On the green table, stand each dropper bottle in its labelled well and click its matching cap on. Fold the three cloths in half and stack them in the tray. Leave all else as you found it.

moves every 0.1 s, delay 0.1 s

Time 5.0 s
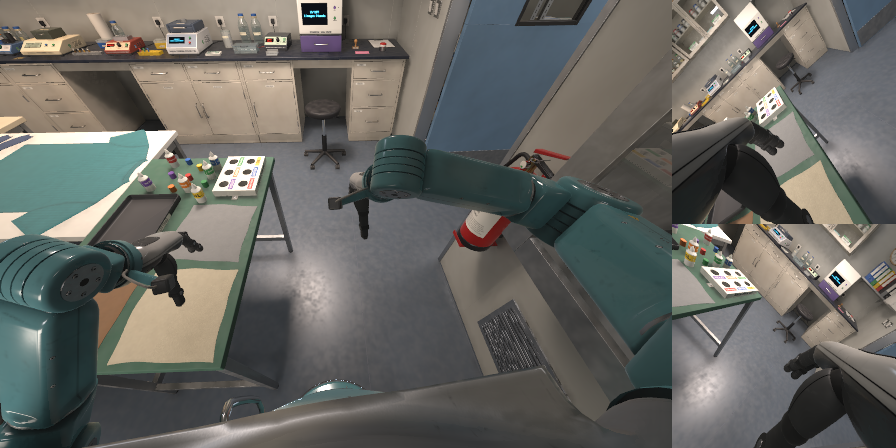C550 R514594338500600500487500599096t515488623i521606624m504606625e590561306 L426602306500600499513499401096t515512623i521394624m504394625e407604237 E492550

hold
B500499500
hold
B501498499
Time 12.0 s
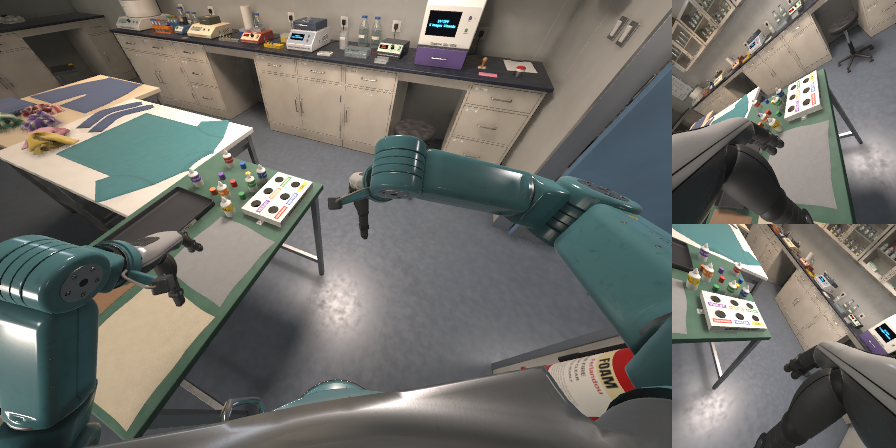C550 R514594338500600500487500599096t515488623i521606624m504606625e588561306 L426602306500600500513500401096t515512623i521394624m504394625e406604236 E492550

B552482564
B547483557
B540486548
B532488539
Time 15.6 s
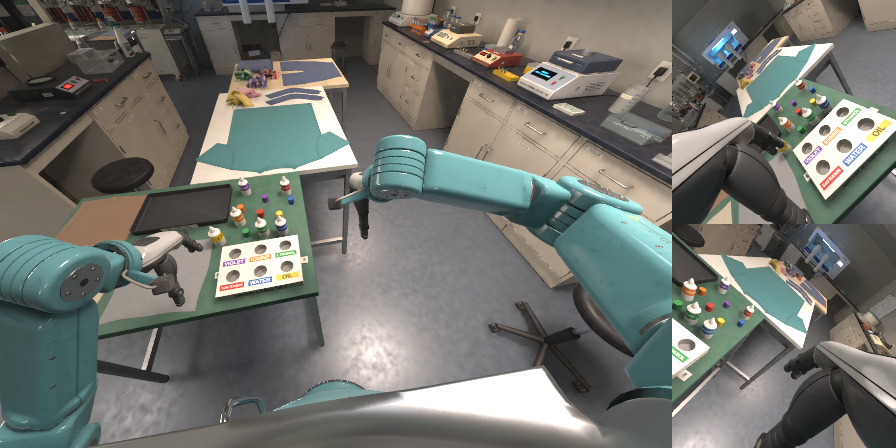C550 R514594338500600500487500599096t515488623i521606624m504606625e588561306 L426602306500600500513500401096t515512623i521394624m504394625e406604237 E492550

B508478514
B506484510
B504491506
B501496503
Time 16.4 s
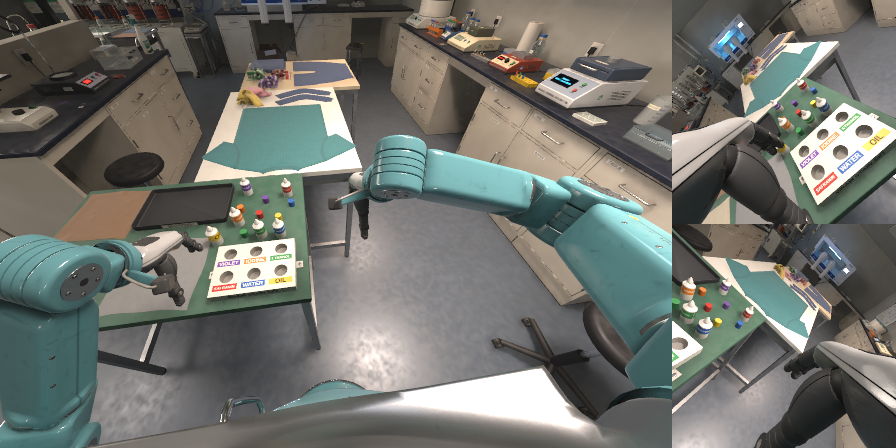C550 R514594338500600500487500599096t515488623i521606624m504606625e589561306 L426602306500600500513500401096t515512623i521394624m504394625e406604237 E492550

B506479531
B508475537
B509470543
B510466549
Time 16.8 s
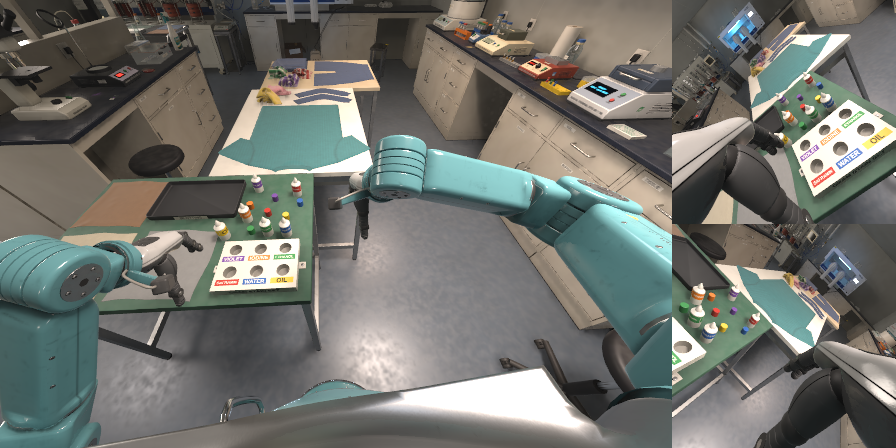C550 R514594338500600500487500599096t515488623i521606624m504606625e589561306 L426602306500600500513500401096t515512623i521394624m504394625e406604237 E492550

B511463554
B512460559
B514457564
B515454568
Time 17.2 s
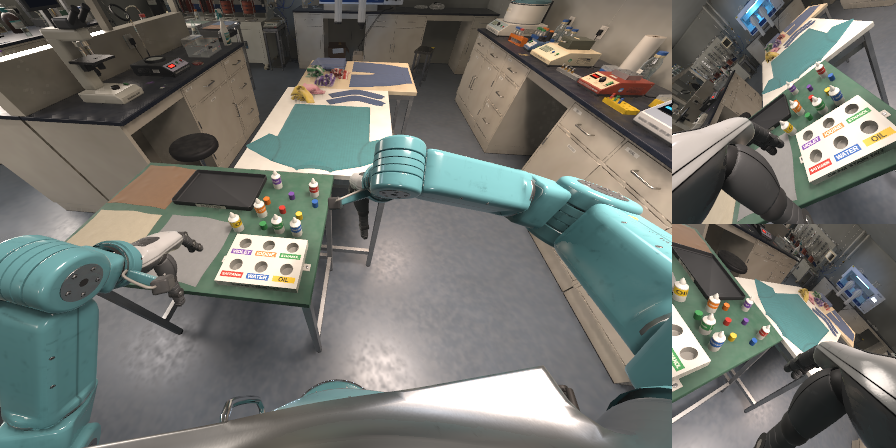C550 R514594338500600500487500599096t515488623i521606624m504606625e589561306 L426602306500600500513500401096t515512623i521394624m504394625e406605237 E492550

B516452572
B517450575
B517448578
B518446580
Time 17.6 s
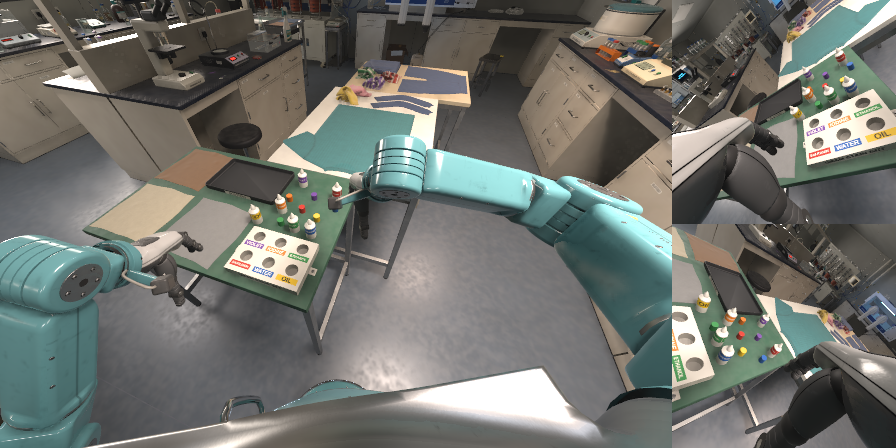C550 R514594338500600500487500599096t515488623i521606624m504606625e589561306 L426602306500600500513500401096t515512623i521394624m504394625e406604237 E492550

B518445582
B519444583
B519444583
B519444583
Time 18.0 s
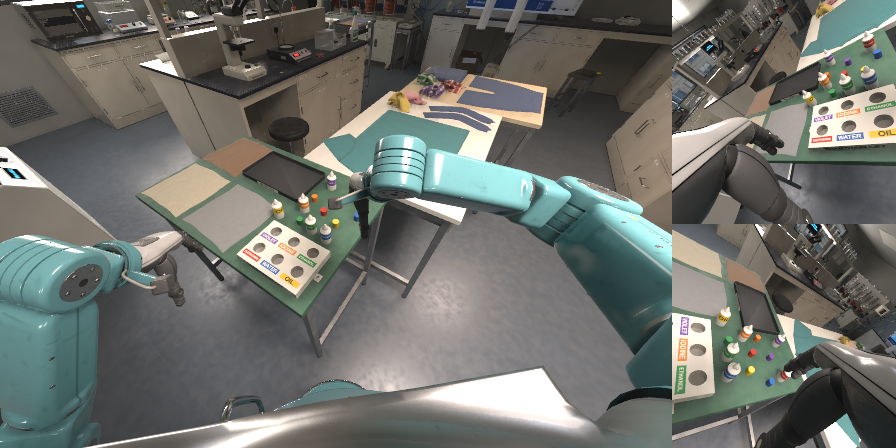C550 R514594338500600500487500599096t515488623i521606624m504606625e589561306 L426602306500600500513500401096t515512623i521394624m504394625e406605237 E492550

B519445583
B519446582
B518446580
B517448578
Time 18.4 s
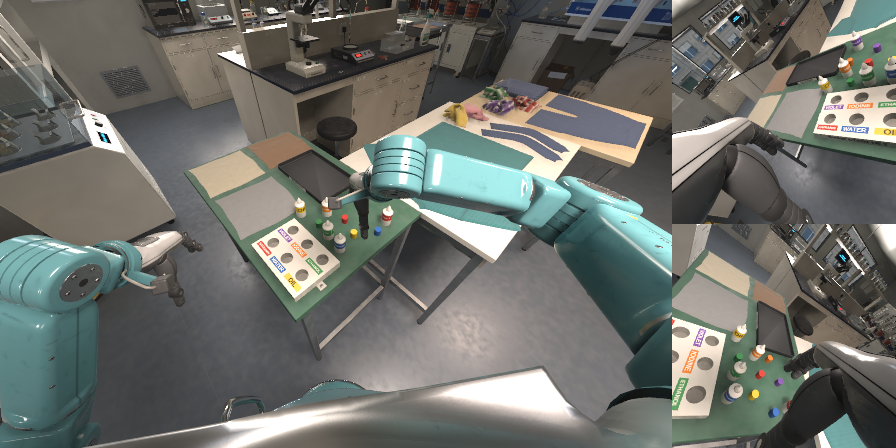C550 R514594338500600500487500599096t515488623i521606624m504606625e589561306 L426602306500600500513500401096t515512623i521394624m504394625e406605237 E492550

B517450575
B516452572
B515454568
B513457564
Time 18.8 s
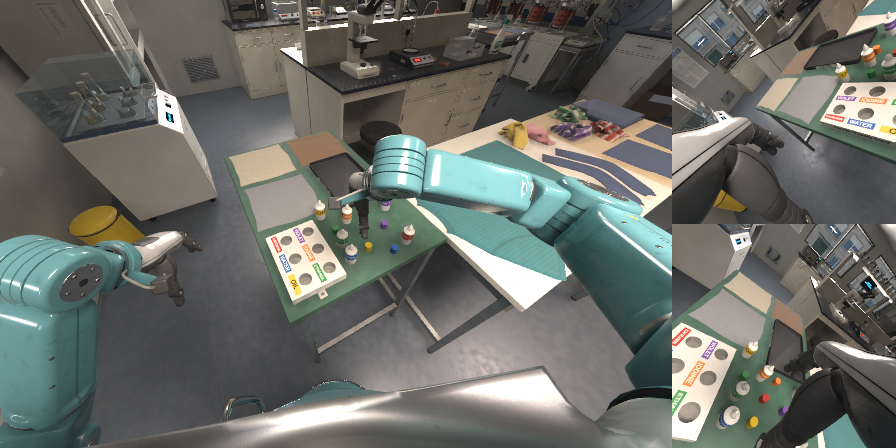C550 R514594338500600500487500599096t515488623i521606624m504606625e589561306 L426602306500600500513500401096t515512623i521394624m504394625e406604237 E492550

B512460559
B511464554
B510467548
B509471542
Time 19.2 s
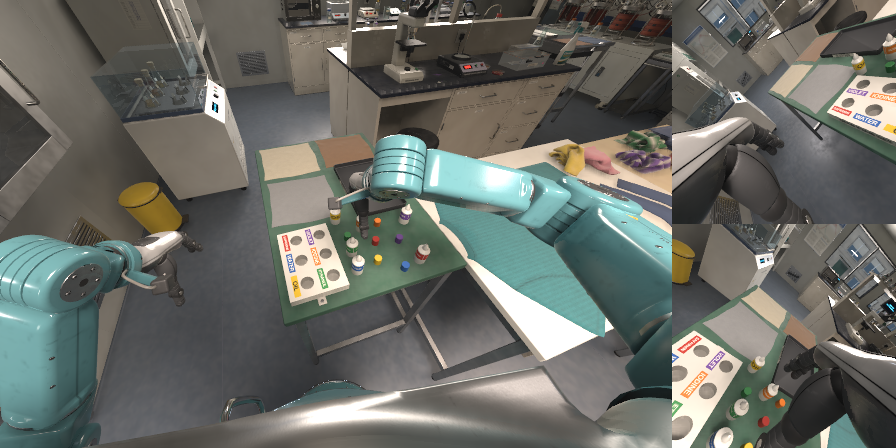C550 R514594338500600500487500599096t515488623i521606624m504606625e589561306 L426602306500600500513500401096t515512623i521394624m504394625e406604237 E492550

B507475536
B506480530
B504484524
B503488518
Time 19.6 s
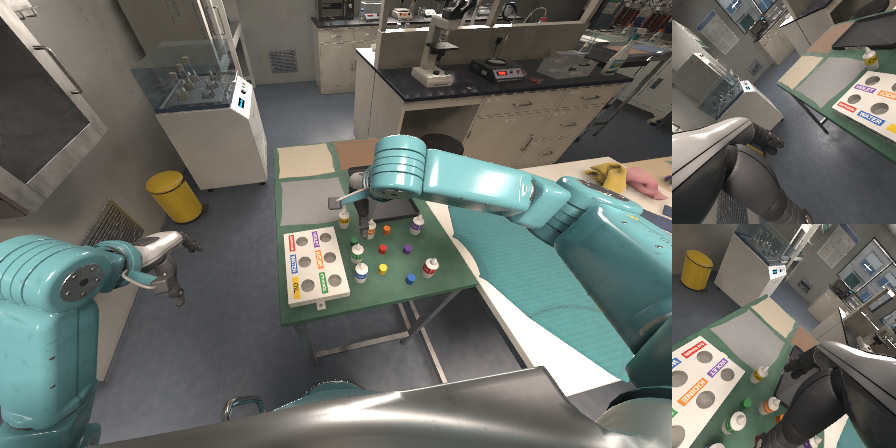C550 R514594338500600500487500599096t515488623i521606624m504606625e589561306 L426602306500600500513500401096t515512623i521394624m504394625e406604237 E492550

B502493511
hold
hold
hold
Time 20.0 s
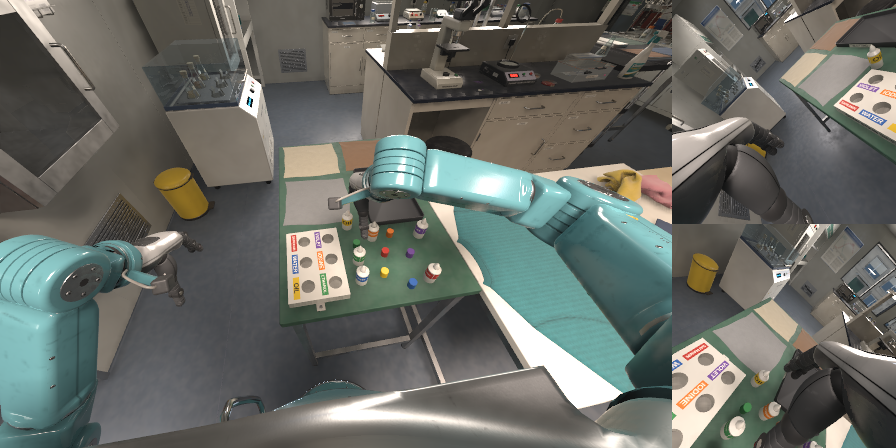C550 R514594338500600500487500599096t515488623i521606624m504606625e589561306 L426602306500600500513500401096t515512623i521394624m504394625e406604237 E492550

hold
hold
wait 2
R500501499500499500500t500506501i500494501m500494500
R501503499500497500500t500511501i500489501m500488500
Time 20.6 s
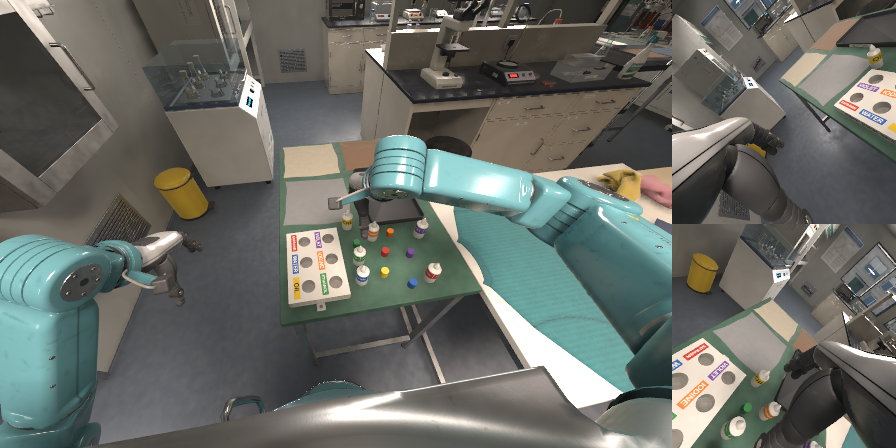C550 R514594338500600500487500599096t515488623i521605624m504606625e589561306 L426602306500600500513500401096t515512623i521394624m504394625e406604237 E492550

R502505498500495500500t500511501i500488501m500488500
R503507496500492500500t500512500i500488500m500488500
R503510495500489500500t500512500i500489500m500488500
R504513494500487500500t500510500i500494500m500497500
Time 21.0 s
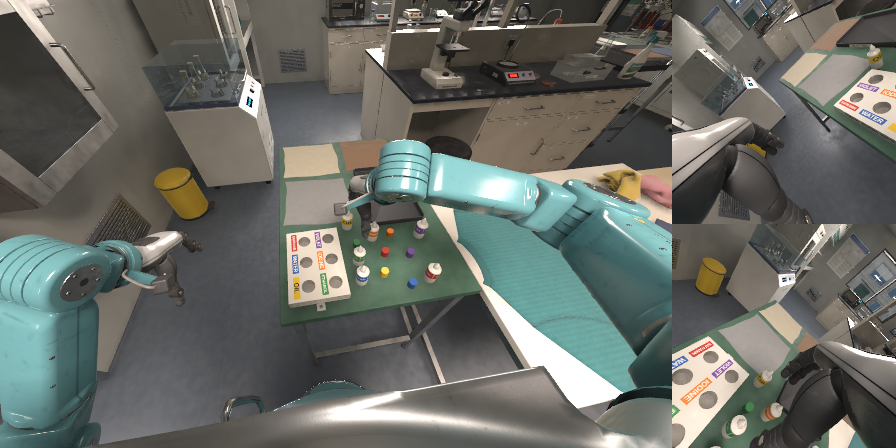C550 R514596337500600500478500598073t515503624i521590626m504591625e593562304 L426602306500600500513500401096t515512623i521394624m504394625e406604237 E492550

R504514493500485500500t500502500i500500499m500499500
R504514493500484500500t500502500i500499500m500499500
R505515493500484500500t501516498i500489499m500492499
R505515493500485500500t500501500i500498500m500498500
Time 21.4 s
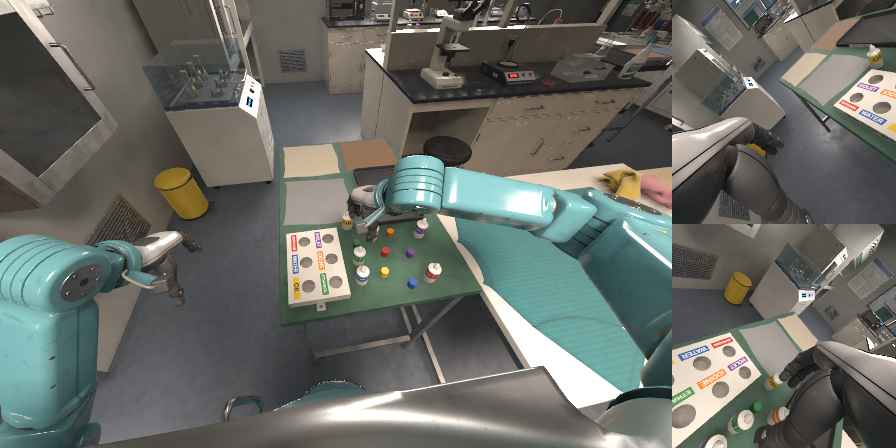C550 R516602334500600500457500590062t515509624i521586625m504587625e600563299 L426602306500600500513500401096t515512623i521394624m504394625e406604237 E492550

R505515492500485500500m500499500
R504515493500484501500
R504515493500484501500
R505515493499485500500
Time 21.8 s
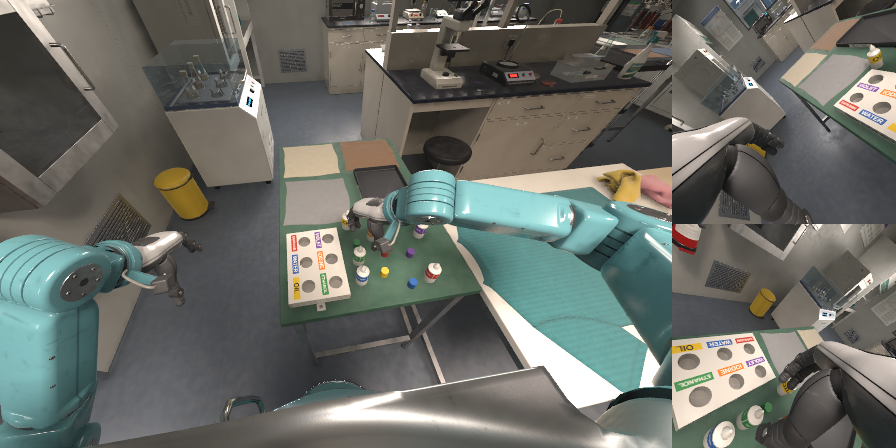C550 R518608331500600501438499579059t515510624i521584625m504584625e605564294 L426602306500600500513500401096t515512623i521394624m504394625e406604237 E492550

R505516493500485500500
R504517494500485500500
R504521495500488500500
R502525496500491500500
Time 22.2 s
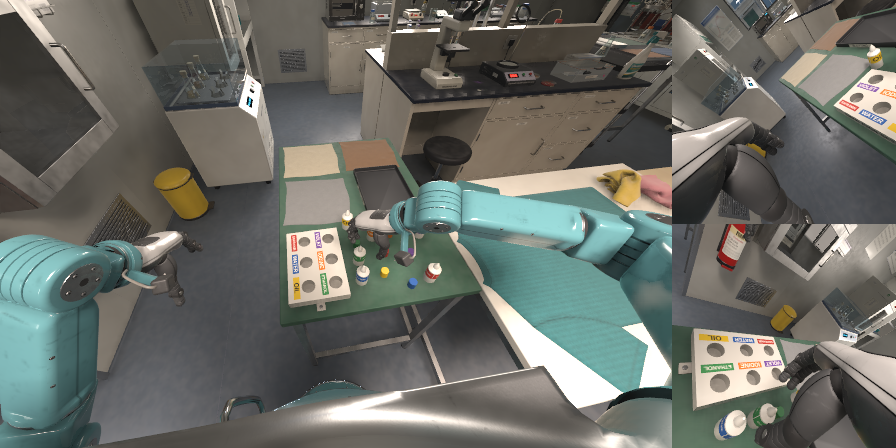C550 R520615328500600500423500563060t515510624i521584625m504584625e609564291 L426602306500600500513500401096t515512623i521394624m504394625e406604237 E492550

R501526498e500505497
R500523499500498500500
R500516500
R500511499
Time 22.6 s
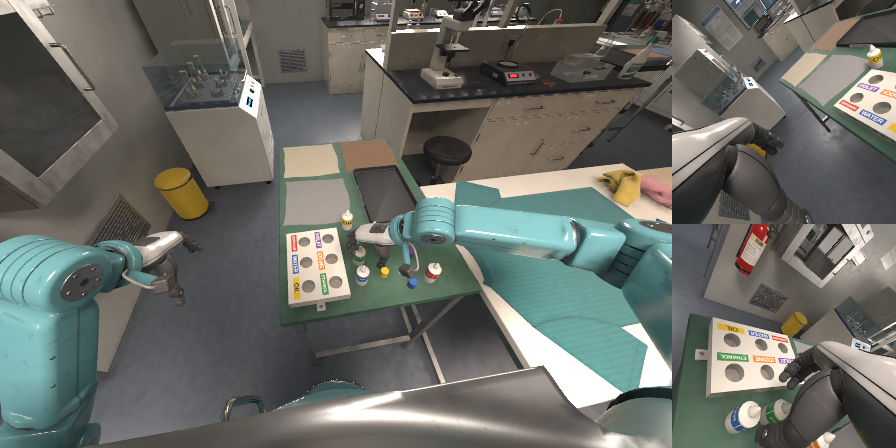C550 R520625327500600500419500558060t515510624i521584625m504584625e608567290 L426602306500600500513500401096t515512623i521394624m504394625e406605237 E492550

R500505500
hold
hold
hold
